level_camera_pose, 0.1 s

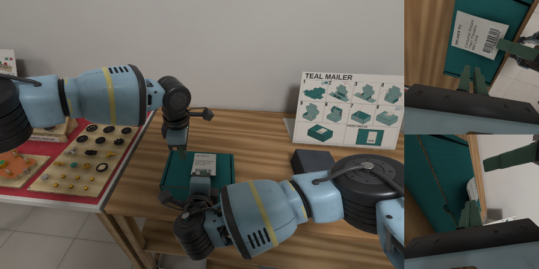R 4 458 352, 8 35 93, 2 -94 34, 0. L -59 419 407, 5 100 4, -2 4 -100, 9. Base. Head 6 40. Camera 1363, 0 64 77, 100 0 0
R501614338508535593502406534000 L485605352505600504498504400009 B500500500 E500500

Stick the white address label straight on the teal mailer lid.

L498609352507600502494502400000
